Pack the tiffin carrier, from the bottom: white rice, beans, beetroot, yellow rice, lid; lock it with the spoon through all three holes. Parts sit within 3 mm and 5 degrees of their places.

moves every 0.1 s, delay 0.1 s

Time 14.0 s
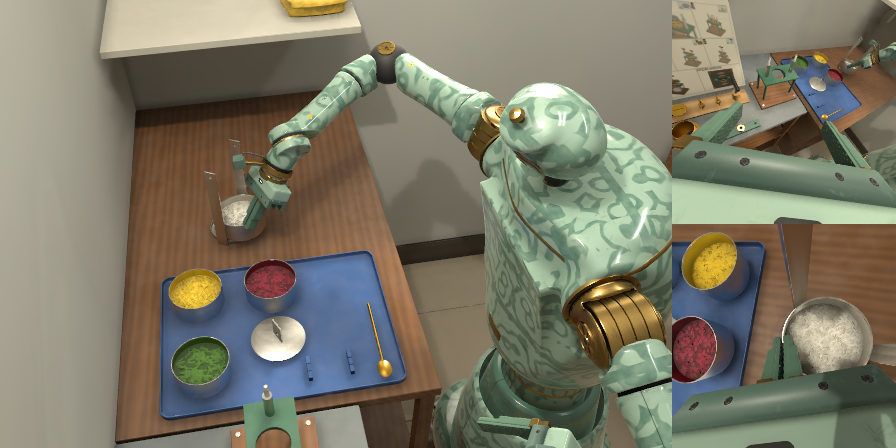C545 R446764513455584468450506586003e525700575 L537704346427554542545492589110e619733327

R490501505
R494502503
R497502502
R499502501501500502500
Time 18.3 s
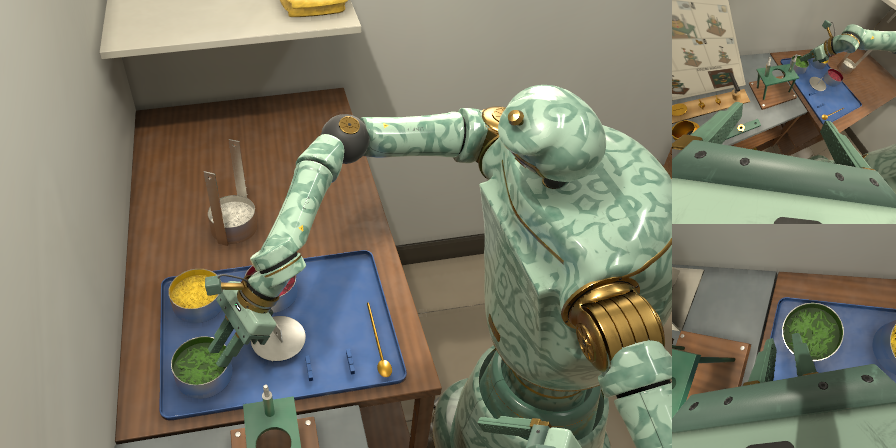C545 R444754417448578466447502585024e501698500 L537704346427554542545492589110e618733327

R492508494
R496504498
hold
hold
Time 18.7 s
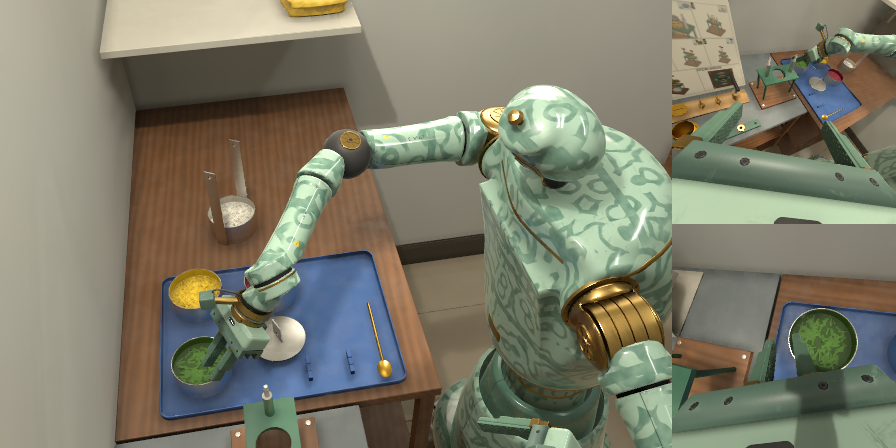C545 R441757415447578466447502585024e502701497 L537704346427554542545492589110e618734327

hold
hold
R498508501
R496516500500500499500
R497518500
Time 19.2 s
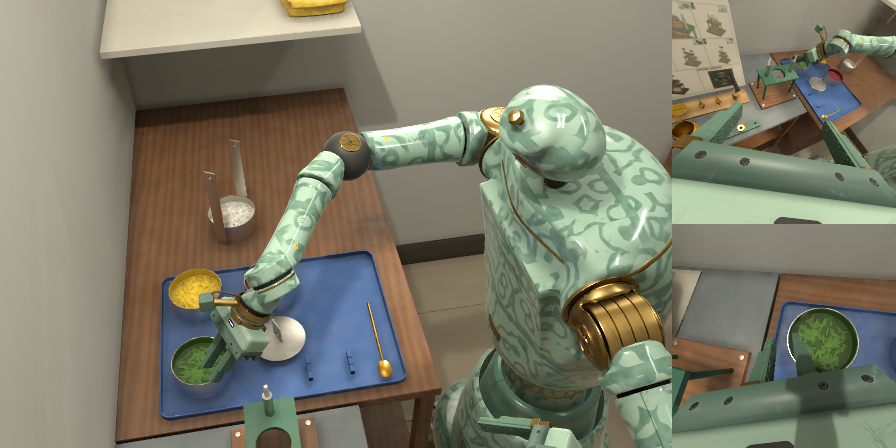C545 R440760415448578466447502585024e502703497 L537704346427554542545492589110e618734327

R498516500
R499514501
R499512501
R500506500
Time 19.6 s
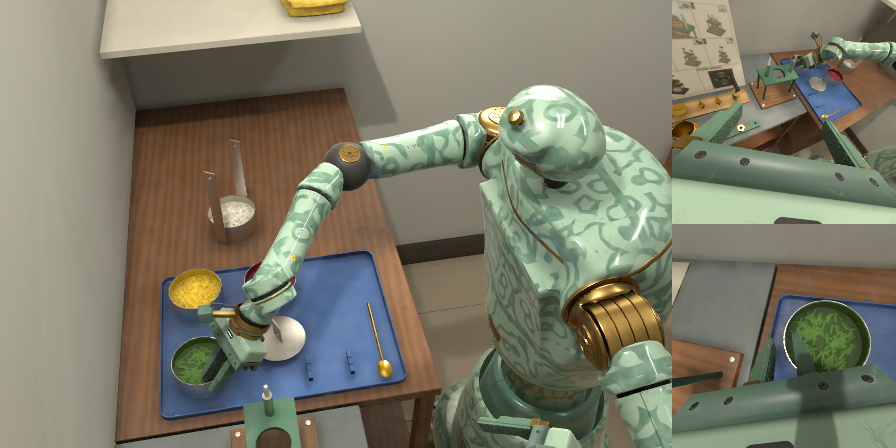C545 R440767415448578466447502585024e502707496 L537704346427554542545492589110e618734327

hold
hold
R501499500501500500476
hold
hold
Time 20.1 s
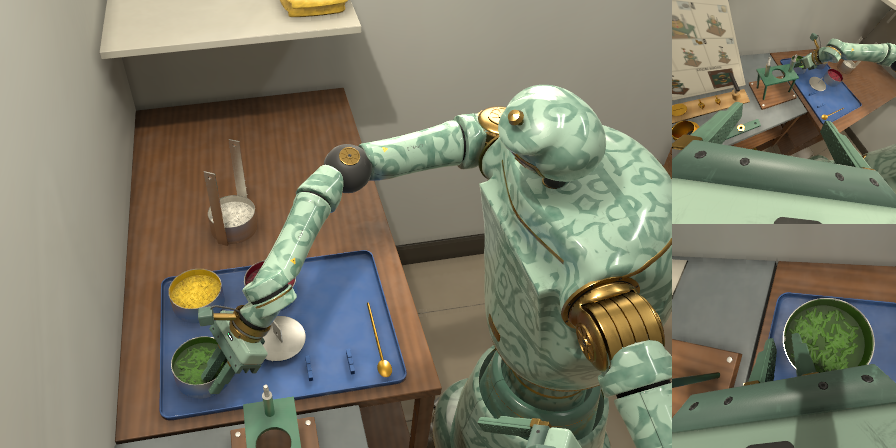C545 R439768415448578466448502585003e502708495 L537704346427554542545492589110e618734327

hold
hold
hold
R499490500500502500500
R498480499500505500500
